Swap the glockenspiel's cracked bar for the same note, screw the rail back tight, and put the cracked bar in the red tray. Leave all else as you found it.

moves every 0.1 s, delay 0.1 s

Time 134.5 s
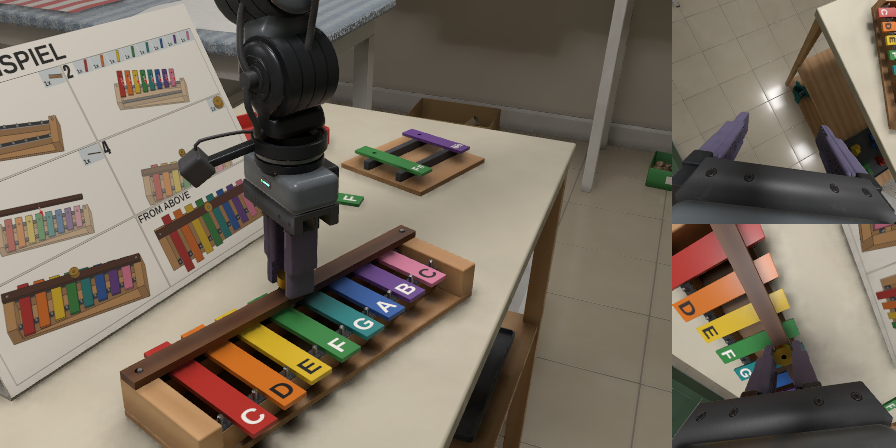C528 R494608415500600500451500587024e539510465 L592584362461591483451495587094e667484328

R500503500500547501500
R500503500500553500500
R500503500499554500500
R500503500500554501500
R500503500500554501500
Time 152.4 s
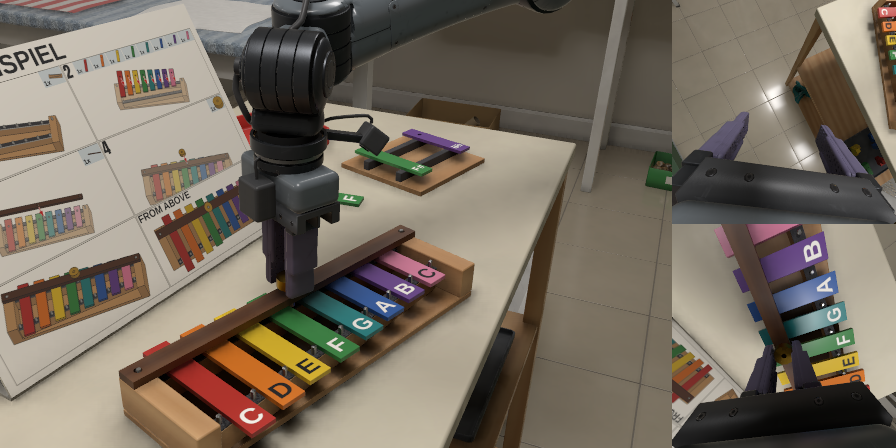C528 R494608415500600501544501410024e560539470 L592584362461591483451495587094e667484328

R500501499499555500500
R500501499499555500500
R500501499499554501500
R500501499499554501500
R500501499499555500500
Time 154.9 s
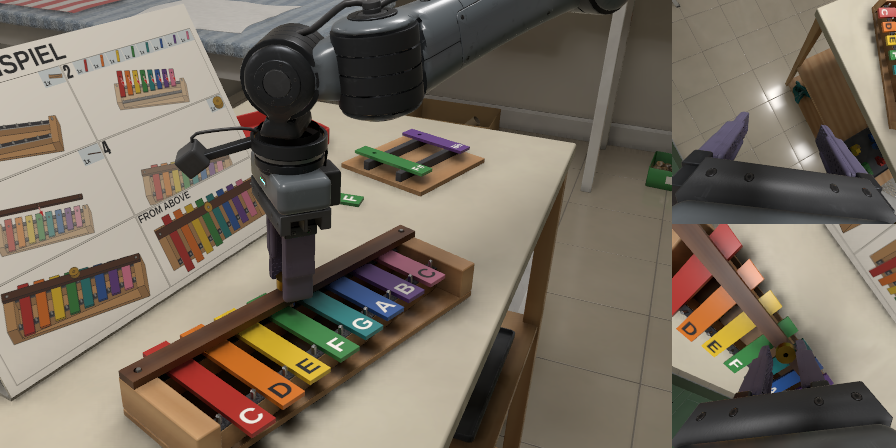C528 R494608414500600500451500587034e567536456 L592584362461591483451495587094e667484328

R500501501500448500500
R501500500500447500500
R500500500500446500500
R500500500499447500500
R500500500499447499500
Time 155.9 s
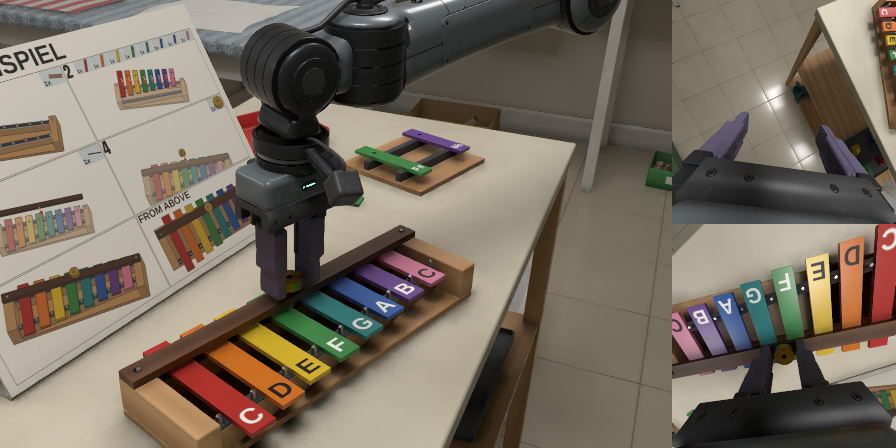C528 R494608415499600500436500424034e568543467 L592584362461591483451495587094e667484328

R500500500500447499500e489495505
R500500500500447500500
R499499500500447500500
R500500499500447499500
R500500500500447499500
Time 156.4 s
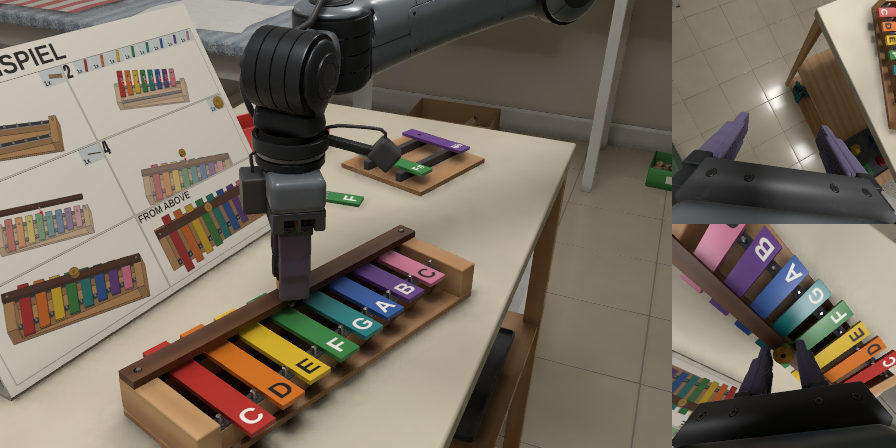C528 R494608414500600500541500409034e561539469 L592584362461591483451495587094e667484328

R500500500500447500500
R500500500500447500500
R500500500500447499500
R499500501501447499500
R500500500501447500500
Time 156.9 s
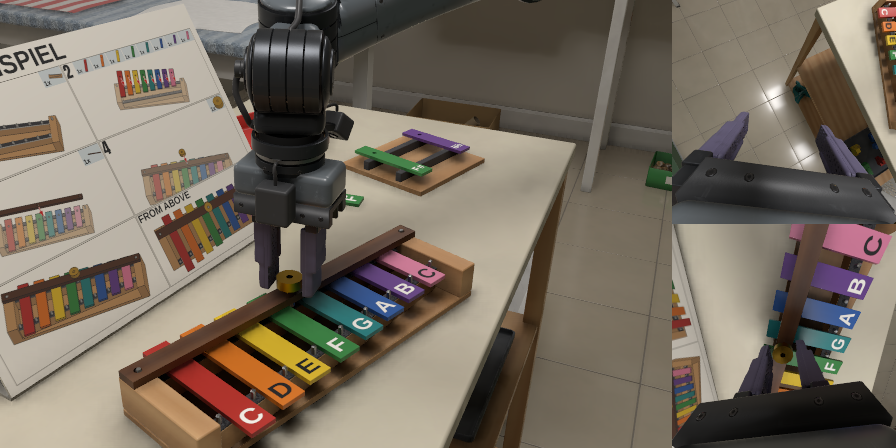C528 R494608415500600500599500487034e552532470 L592584362461591483451495587094e667484328

R500500500500448500500
R500500500500447499500
R500499500500447499500
R500499500500447500500
R500500500500447500500
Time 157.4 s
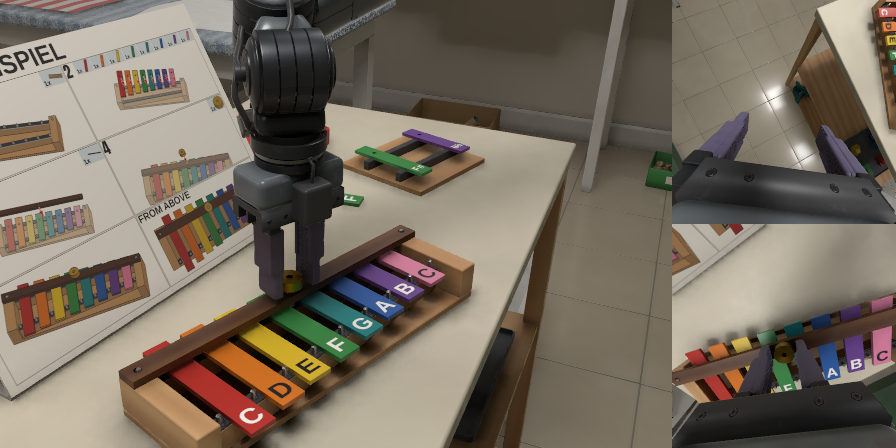C528 R494608414500600500563500577034e546525470 L592584362461591483451495587094e667484328

R500500501500447500500
R500500500500447500500
R500500500500450500466
R500500500501467500500
R500499499500486500500
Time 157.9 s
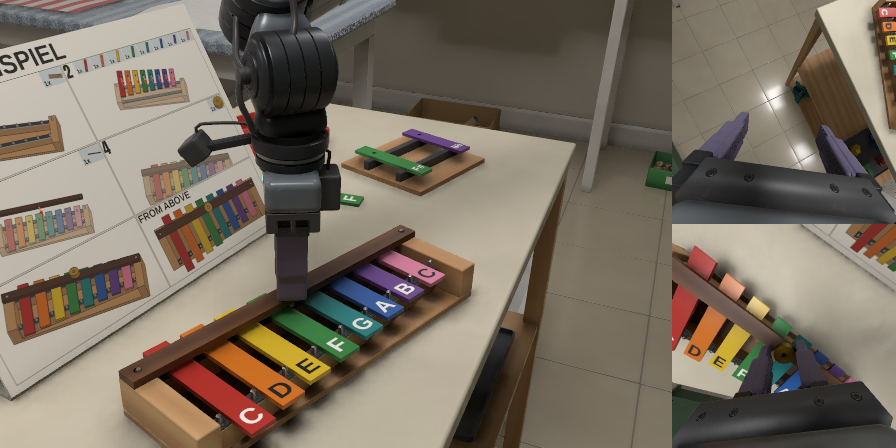C528 R494608415499600500480500598034e542520469 L592584362461591483451495587094e667484328

R500500499500496499500
hold
hold
hold
hold
R500502499500508500500
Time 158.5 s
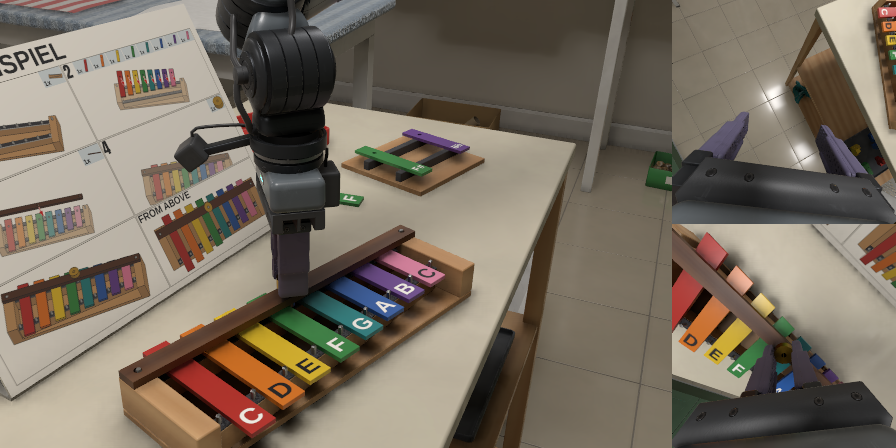C528 R494608415500600500477500597024e542519468 L592584362461591483451495587094e667484328

R500503499500518500500
R500503499500533501500
R500503499500547501500
R500503499500553500500e509514504
R500503499500555500500
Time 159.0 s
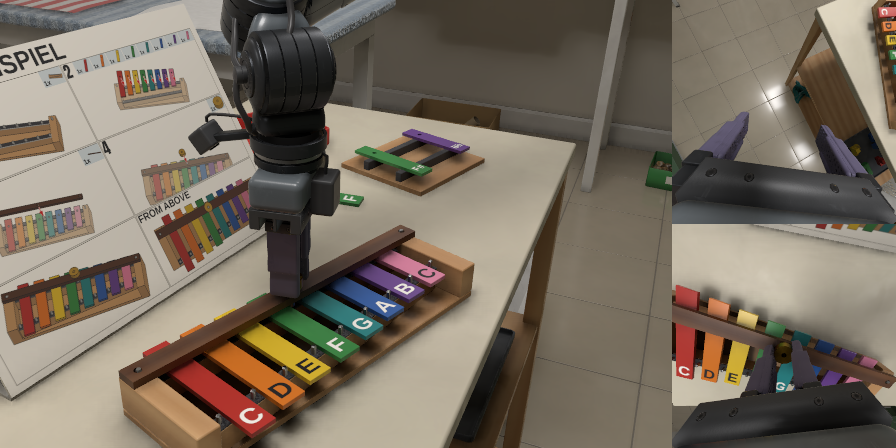C528 R494608415500600500542499591024e544523469 L592584362461591483451495587094e667484328

R500503499499555501500
R500503499499554501500
R500502499500554500500
R500502499500555500500
R501502499499555501500
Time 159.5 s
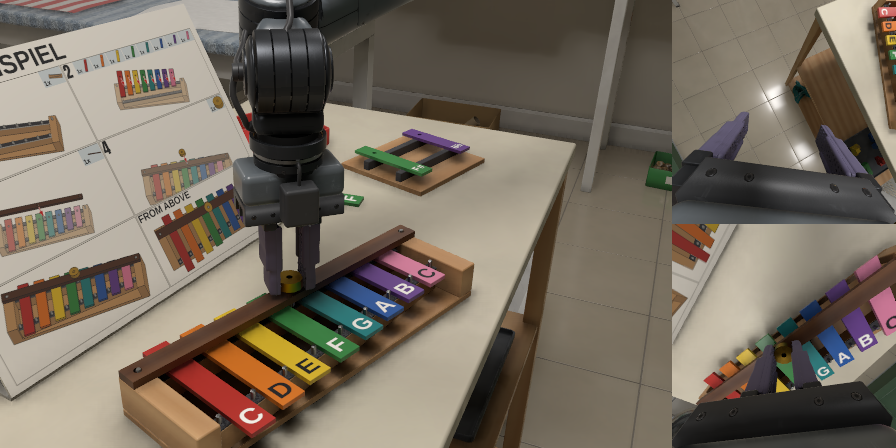C528 R494608415500600500598500522024e548528470 L592584362461591483451495587094e667484328

R501502499499554501500
R501502499499554500500
R501502499500555500500
R501502499500555500500
R501502499499554500500
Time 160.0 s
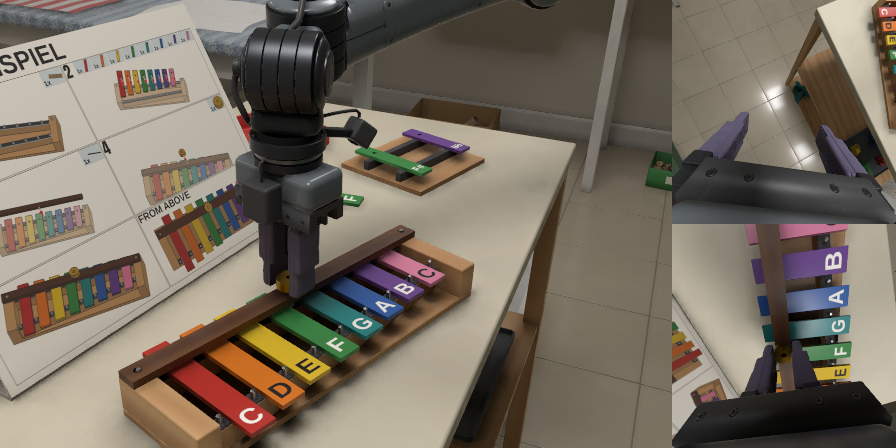C528 R494608415500600501562500422024e558538470 L592584362461591483451495587094e667484328

R501502499499554501500
R501502499499555501500
R501502499499554500500
R501502499499554500500
R501502499499554500500
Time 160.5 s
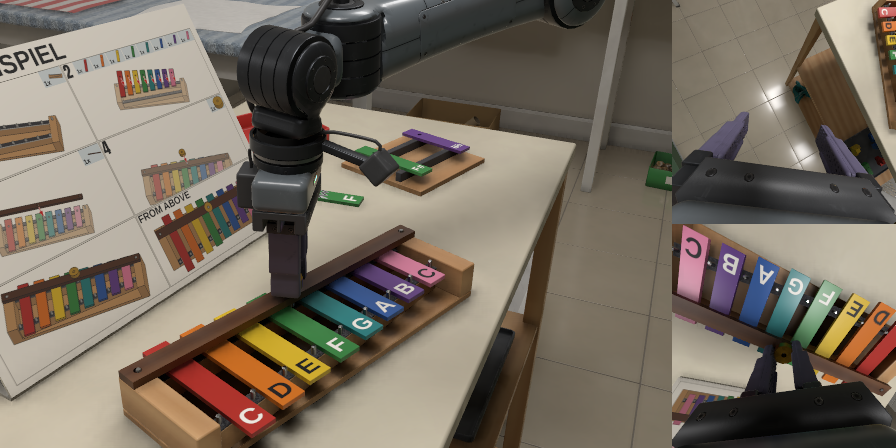C528 R494608415500600501467501406024e565542468 L592584362461591483451495587094e667484328

R501502499499555500500
R501502498499555500500
R501502498499554501500
R501502498499554501500
R501502498499554501500
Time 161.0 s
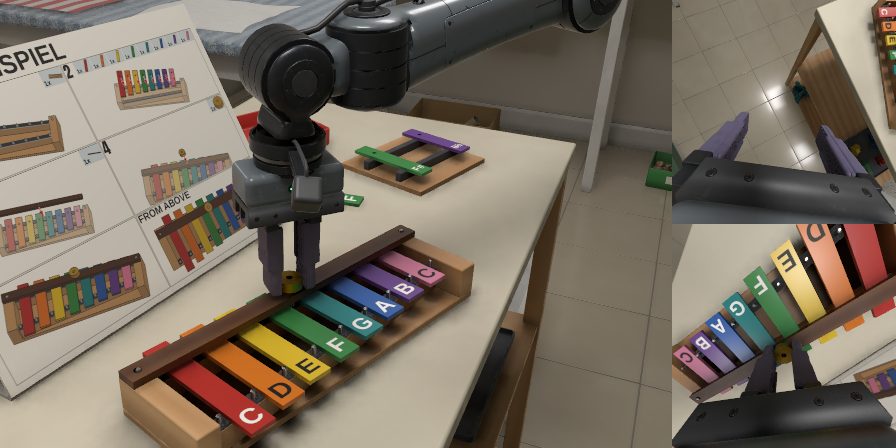C528 R494608415500600501402501479024e568542464 L592584362461591483451495587094e667484328

R501502498499554501500e502497492
R501501498499555501500
R500501498499555501500
R500501498499551500500
R500501499499533500500
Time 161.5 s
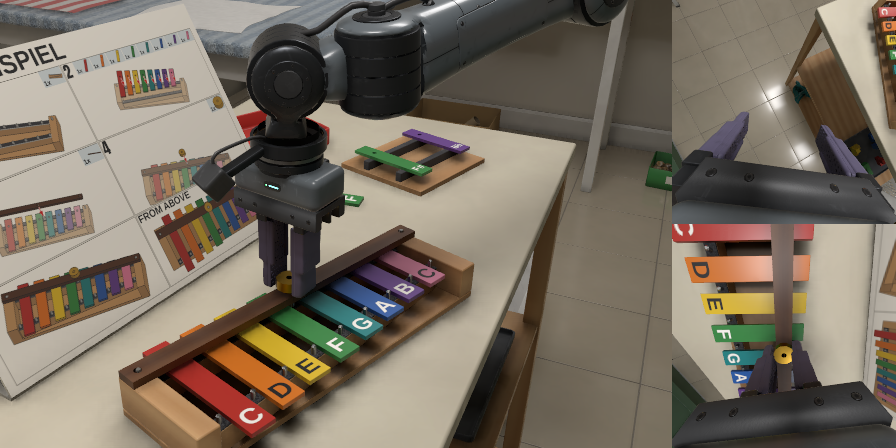C528 R494608415500600500428500569025e567538458 L592584362461591483451495587094e667484328

hold
R502501500500504500500
hold
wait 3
R502501500500501500514
hold
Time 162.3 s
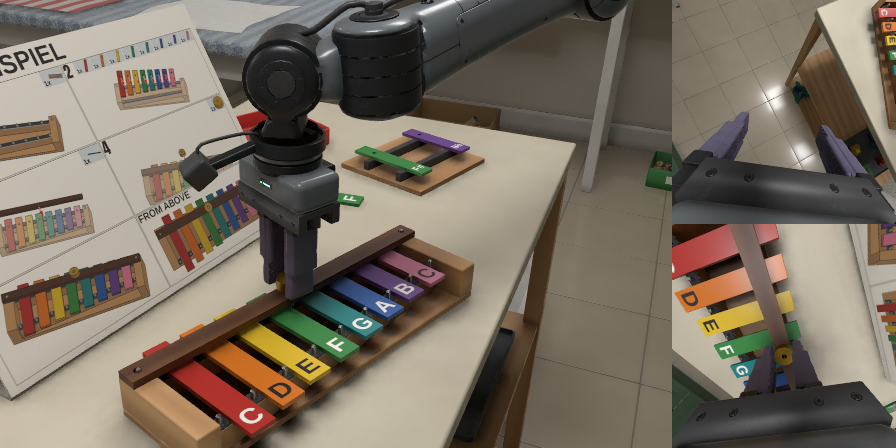C528 R494608415499600500436500577025e567537457 L592584362461591483451495587094e667484328

hold
hold
hold
hold
R499499500
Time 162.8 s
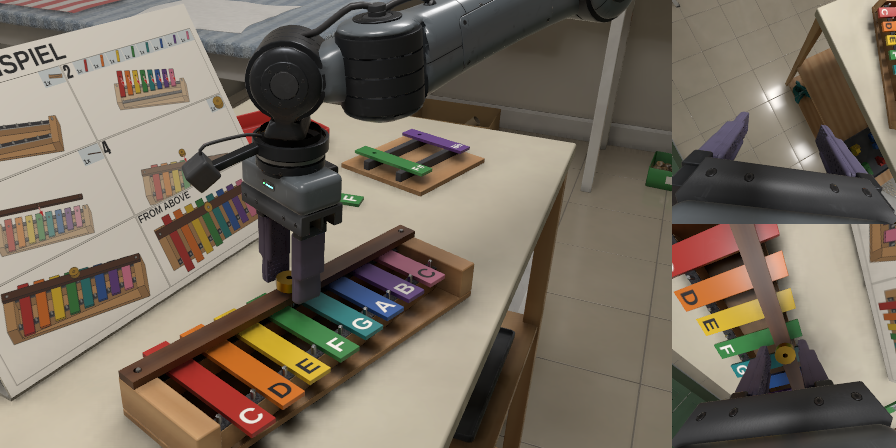C528 R494609415500600500436500577039e568538457 L592584362461591483451495587094e667484328

R500497500
R500495500
R500493500
R500492500
R500491500
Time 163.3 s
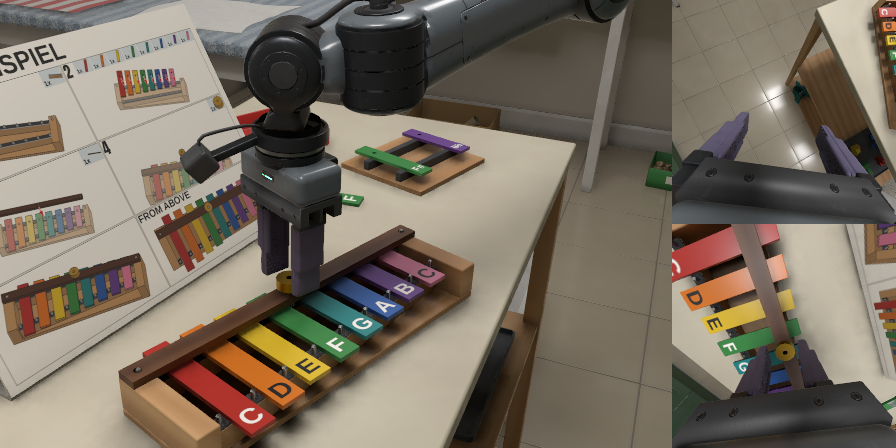C528 R494605414500600500436500577039e567538458 L592584362461591483451495587094e667484328

R500492500
R500495501
R500497504500498500500
R500498510501493501500
R500500518502487502500
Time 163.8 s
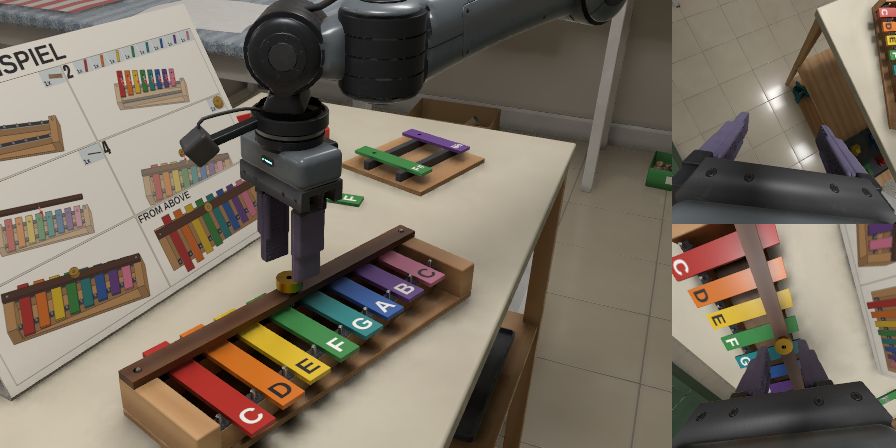C528 R494603416499600500434499575039e567538459 L592584362461591483451495587094e667484328

R501501527502480503500
R501501538503473505500
R502500548504466506500
R502500555506460506500
R502500559508457506500
